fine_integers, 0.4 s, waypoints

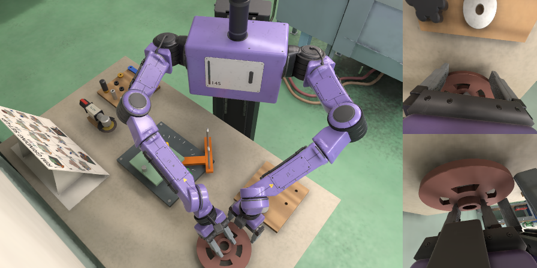R 648 51 876, 39 51 -77, -81 59 -2, 48. L 572 100 859, 10 -9 -99, 59 81 -1, 94. Base. Camera 957 76 1965, -55 -14 -82, -18 98 -4
64800,5060,87572,-11416,22096,3818,4822,57172,9973,85910,9313,28653,-789,9400,0,0,0

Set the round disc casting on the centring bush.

63585,6081,92752,-11630,22074,4237,3798,57601,9684,90999,8839,28397,-796,9399,7,1,4
